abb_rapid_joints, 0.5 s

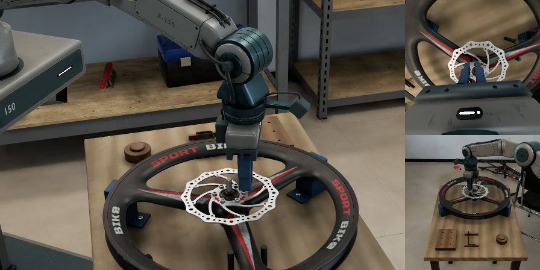R joints 17 66 11 46 -10 70 -25, 742 -158 117, 0 1 -100, 28 -96 -1, 12. Torso joints 555. Camera 1099 -1018 745, -39 77 -50, 90 42 -5
MoveAbsJ [17.3,65.5,11.1,45.8,-10.2,69.7,-25.4], vmax, fine, tool0;
g_MoveTo 12.2;
Set_torso [554.8];

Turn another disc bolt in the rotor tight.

MoveAbsJ [19.9,67.2,17.4,43.8,-16.6,71.1,-63.4], vmax, fine, tool0;
